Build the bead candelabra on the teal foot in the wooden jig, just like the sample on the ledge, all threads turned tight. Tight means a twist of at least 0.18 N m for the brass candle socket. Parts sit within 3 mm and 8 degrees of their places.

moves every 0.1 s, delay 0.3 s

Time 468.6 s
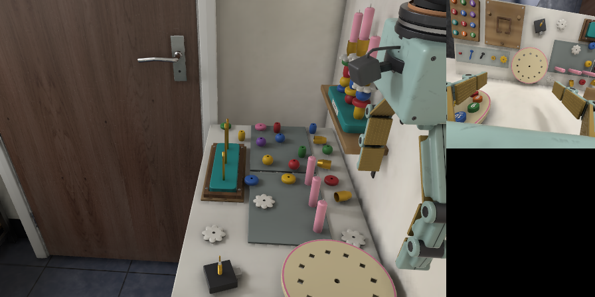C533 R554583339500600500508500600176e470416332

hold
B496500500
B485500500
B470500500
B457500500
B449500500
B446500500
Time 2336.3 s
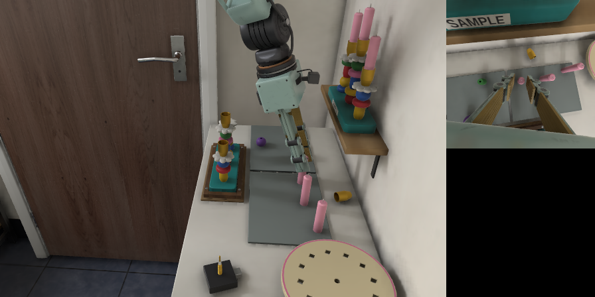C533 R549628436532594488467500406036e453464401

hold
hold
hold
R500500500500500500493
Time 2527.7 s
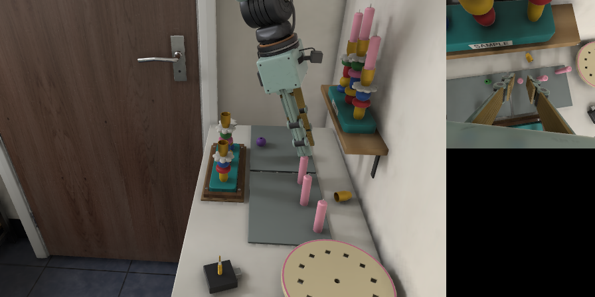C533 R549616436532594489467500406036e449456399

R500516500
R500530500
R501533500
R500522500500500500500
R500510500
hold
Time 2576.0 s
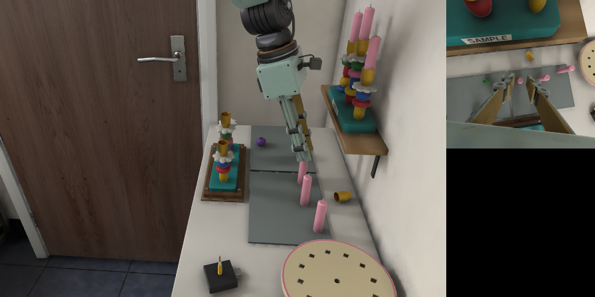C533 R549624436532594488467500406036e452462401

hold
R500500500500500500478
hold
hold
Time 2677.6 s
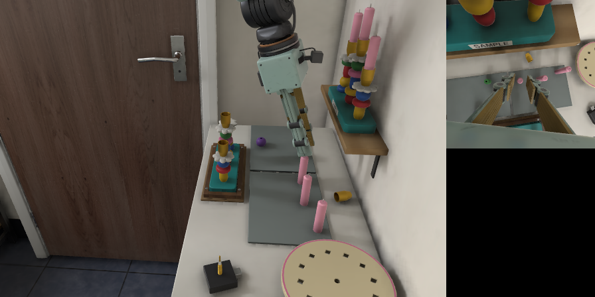C533 R549616436532594489467500406036e449456399

hold
R500516500
R500530500
R501533500
R500522499
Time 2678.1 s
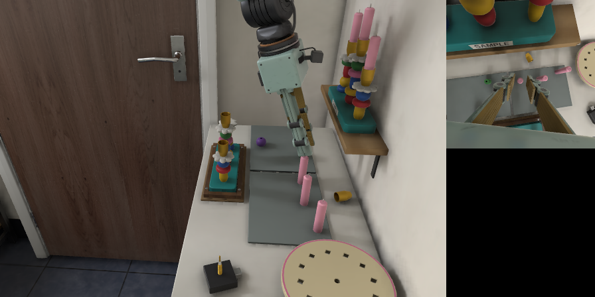C533 R549617436532594489467500406036e450458399

R500510500
hold
hold
R499499500500500500478
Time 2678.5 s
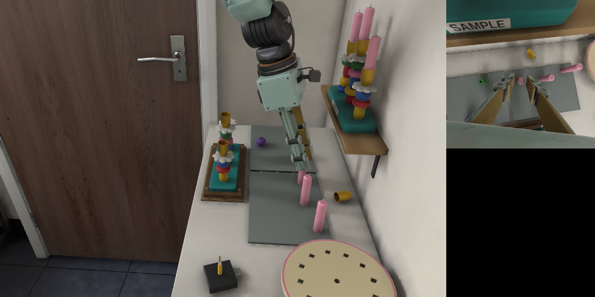C533 R550628436532594488467500406036e453464401

hold
R500500500
hold
hold
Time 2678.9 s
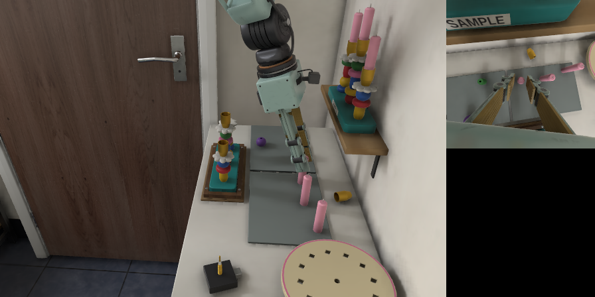C533 R549628436532594488467500406031e453464401

hold
hold
R500500500500500500493
R500500500500500500504
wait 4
R500491500
R500484500
R499490500
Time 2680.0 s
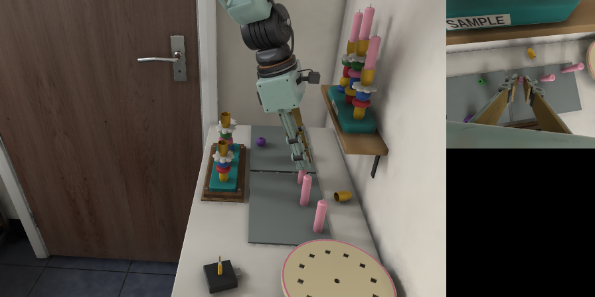C533 R550628436532594489467500406018e453464401

R500504500
R500512500
R500510500
R500506500
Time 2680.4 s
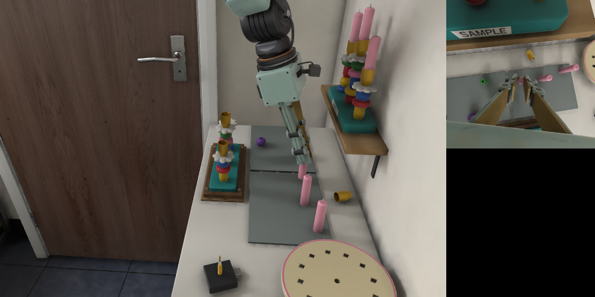C533 R549624436532594489467500406018e452462401

hold
hold
hold
R500501500500500500511
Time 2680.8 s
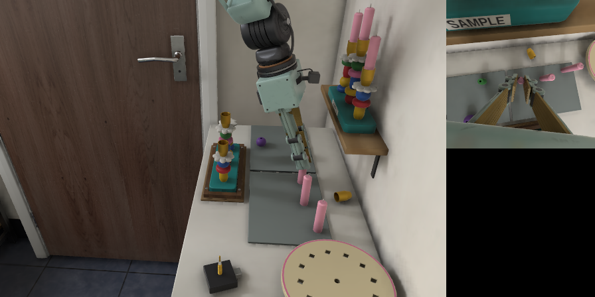C533 R549628436532594488467500406018e453464401

hold
R500500500
hold
hold
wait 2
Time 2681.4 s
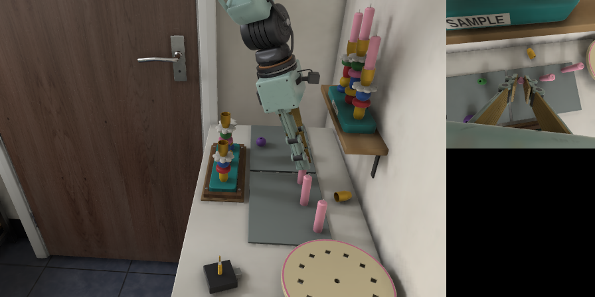C533 R549628436532594489467500406018e453464401

hold
hold
hold
hold
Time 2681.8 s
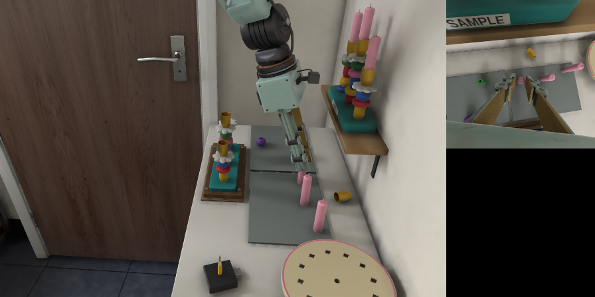C533 R549628436532594489467500406030e453464401

hold
R500483500
R500468500500500500506
R499467500
R500481500
R501493500
hold
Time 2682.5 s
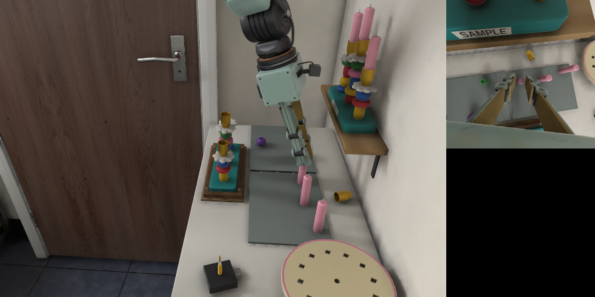C533 R549618436533594489467500406035e449457399

hold
hold
hold
hold
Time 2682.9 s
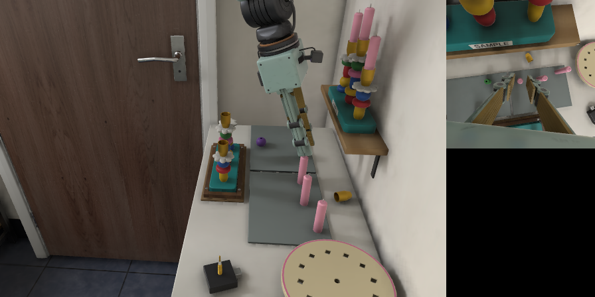C533 R550616436532594489467500406036e449457399

R500515500
R500530500
R500533500
R499522499
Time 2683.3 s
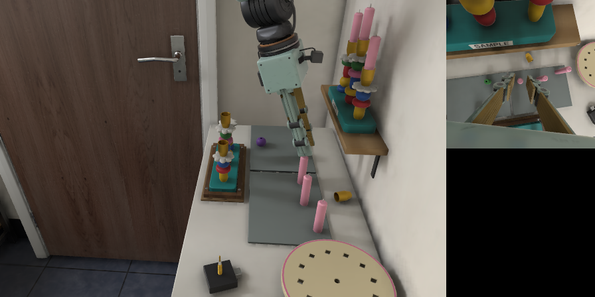C533 R549617436532594489467500406036e450458399

R500509500
R500505500
hold
R500499500500500500478
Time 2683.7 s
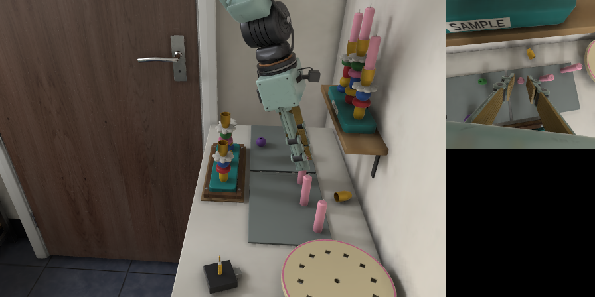C533 R550628436532594488467500406036e453464401

R500500500
hold
hold
hold
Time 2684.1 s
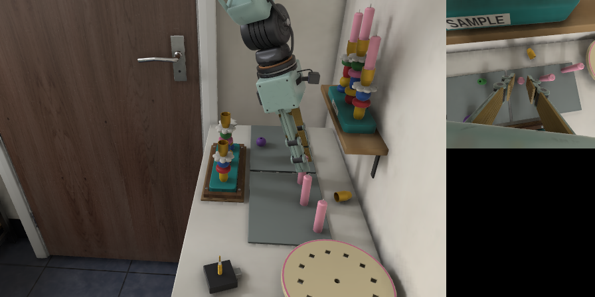C533 R550628436532594488467500406025e453464401

hold
R500500500500500500493
R500500500500500500504
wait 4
R500491500
R500484500
R499490500
R500504500
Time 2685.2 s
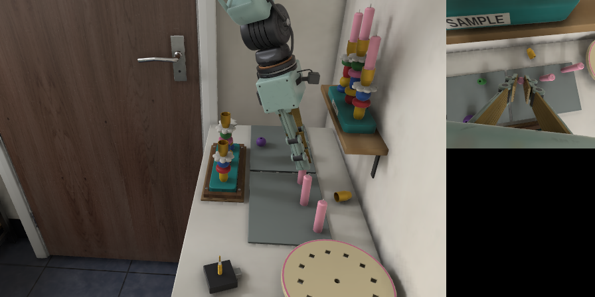C533 R549628436532594488467500406018e452463401

R501511500500500500500
R501510500
hold
R500503500
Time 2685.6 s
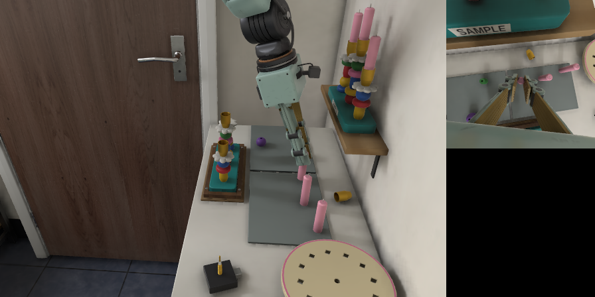C533 R549626436532594488467500406018e452463401

hold
hold
R500500500500500500511
hold
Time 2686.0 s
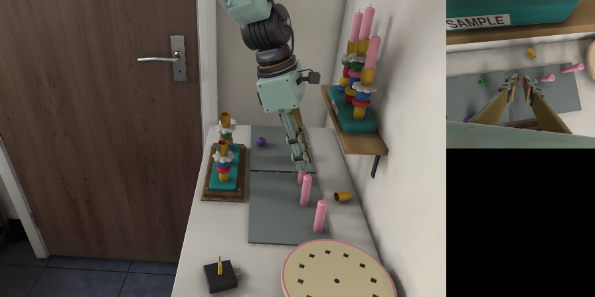C533 R550628436532594489467500406018e453464401

hold
hold
hold
hold
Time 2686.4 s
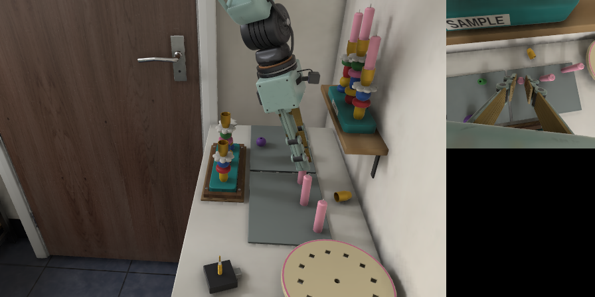C533 R550628436532594489467500406030e453464401

R500483500
R500468500500500500506
R499466500
R500480501
R500493500
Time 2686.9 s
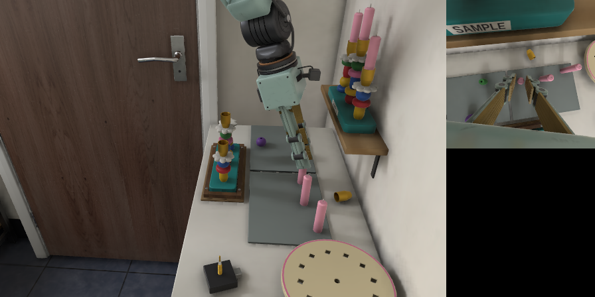C533 R549621436533594489467500406031e451460400

hold
hold
hold
hold
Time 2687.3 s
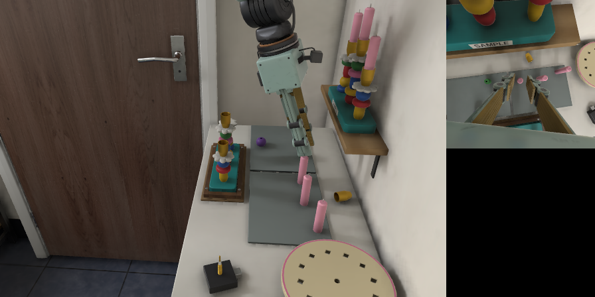C533 R549616436532594489467500406036e449456399

hold
R500515500
R500530500
R501533500
R500523500
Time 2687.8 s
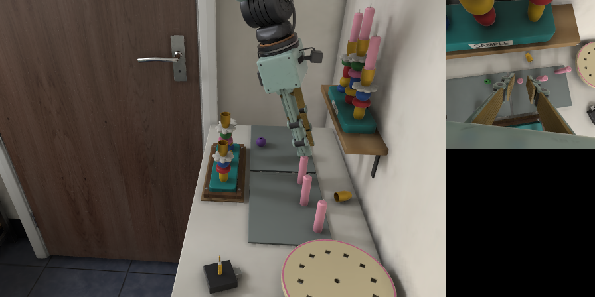C533 R549617436532594489467500406036e449458399

R500509500
R500504500
hold
R500500500500500500478
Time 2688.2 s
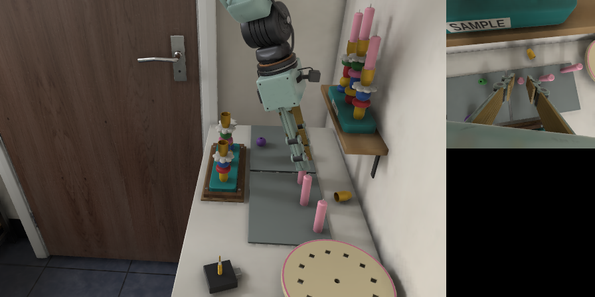C533 R550628436532594489467500406036e453464401

hold
hold
hold
hold
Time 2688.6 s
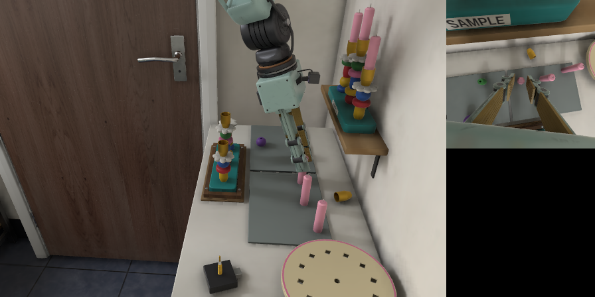C533 R550628436532594489467500406019e453464401

hold
R500500500500500500493
R500500500500500500504
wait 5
R500491500
R500484500
R499490500
R500504500
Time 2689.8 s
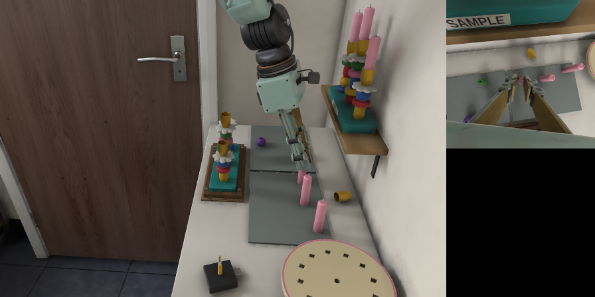C533 R550627436532594489467500406018e452463401

R501512500
R500510500
R500506501
R500502500
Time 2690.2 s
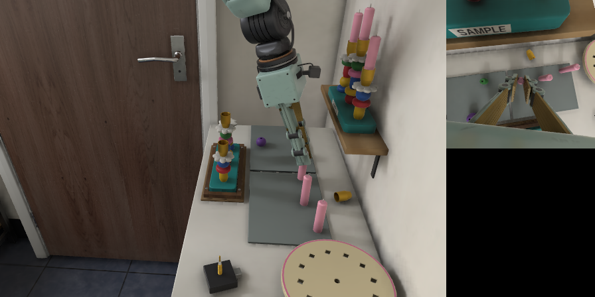C533 R550626436532594488467500406018e452463401

hold
hold
R500500500500500500511
hold
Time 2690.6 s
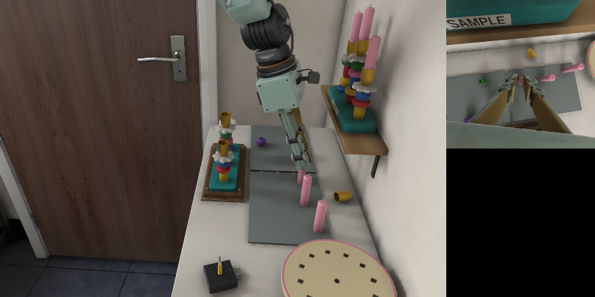C533 R550628436532594489467500406018e453464401

hold
hold
hold
hold
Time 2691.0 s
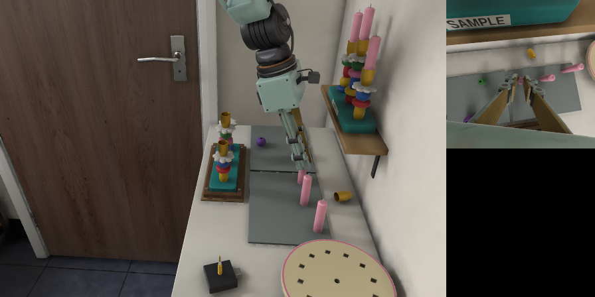C533 R550628436532594489467500406029e453464401

hold
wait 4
R500483500
R500468500500500500506
R499467500
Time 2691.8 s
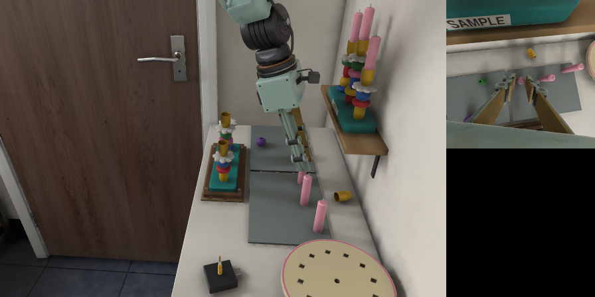C533 R550628436532594488467500406030e453464401

R500481500
R500493500
hold
hold
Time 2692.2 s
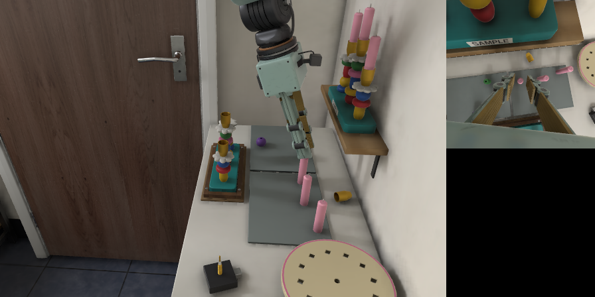C533 R549617436532594489467500406036e449457399

hold
hold
hold
R500515500
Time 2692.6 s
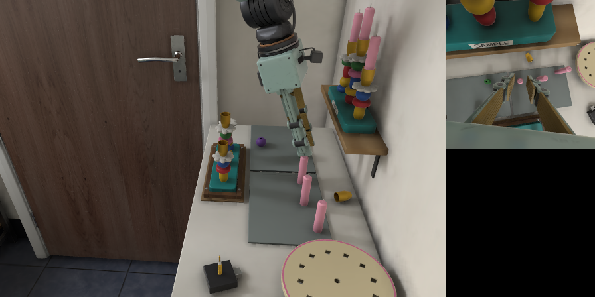C533 R549616436532594489467500406036e449457399

R500530500
R501533500
R500522499
R500509500
hold
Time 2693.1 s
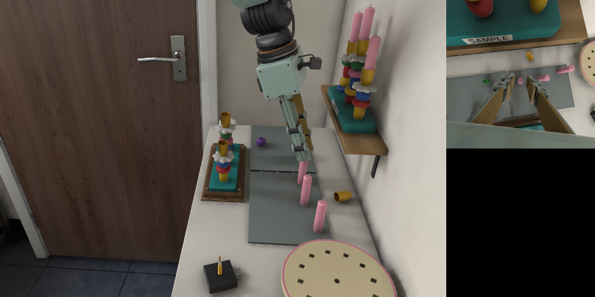C533 R550624436532594488467499406036e452462401

R499501500
R499500500500500500478
hold
hold
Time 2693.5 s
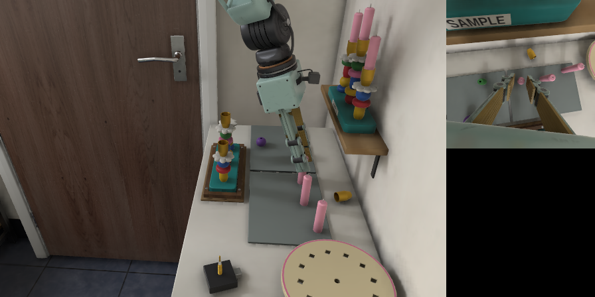C533 R550628436532594488467500406036e453464401

hold
hold
hold
R500500500501500500493
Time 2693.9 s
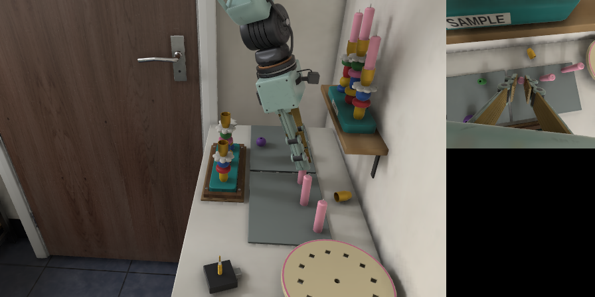C533 R549628436532594488467500406019e453464401

R500500500500500500504
R500500500500500500500
R500500500
hold
hold
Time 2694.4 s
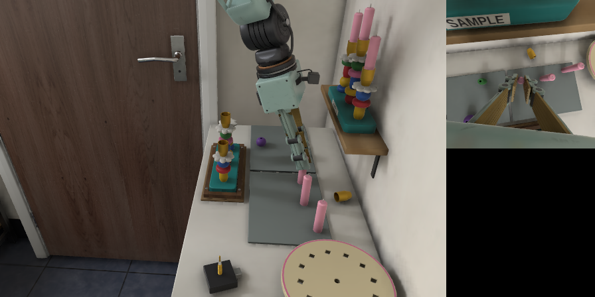C533 R549628436532594489467500406018e453464401

hold
R500491500
R500484500
R499490500
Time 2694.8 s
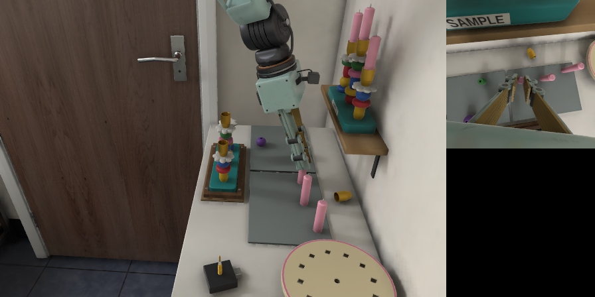C533 R549628436532594489467500406018e453464401

R500504500
R501512500
R500510500
hold
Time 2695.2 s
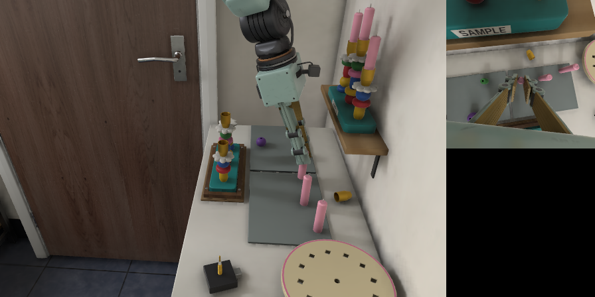C533 R549626436532594489467500406018e452462401

R500502500
hold
hold
R500500500500500500511
